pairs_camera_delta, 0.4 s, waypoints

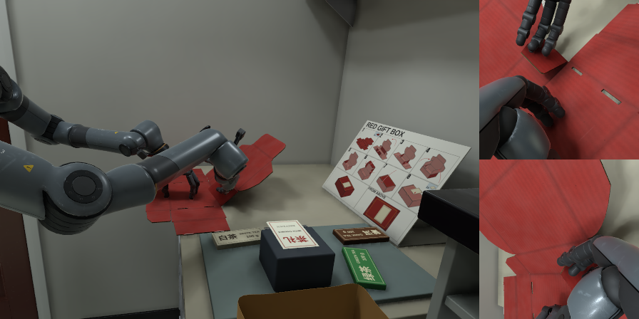R -77 31 946, -62 -13 77, 54 63 55, 96, tips 17 -13 122, 29 106 123, 6 105 124, -18 107 121. L -198 112 1011, -6 96 29, -99 -3 -11, 63, tips 17 -7 123, 27 -87 125, 6 -87 125, -16 -87 121. Base. Camera 1275, 5 -96 -27

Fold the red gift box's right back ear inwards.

R: position x=-2 y=+8 z=-60 rotation rx=-0.1 ry=+0.2 rz=+0.1 thumb thumb_x=+0 thumb_y=+0 thumb_z=+0 index index_x=+0 index_y=+0 index_z=+0 middle middle_x=+0 middle_y=+2 middle_z=+1 ring ring_x=+0 ring_y=+0 ring_z=+0 | L: position x=-4 y=+13 z=+3 rotation rx=-0.7 ry=-0.8 rz=+1.9 grip=+1 thumb thumb_x=+0 thumb_y=+0 thumb_z=+0 index index_x=+0 index_y=+1 index_z=+0 middle middle_x=+0 middle_y=-3 middle_z=+2 ring ring_x=+0 ring_y=+0 ring_z=+0 | base forward=+0 left=+0 turn_left=+0.0
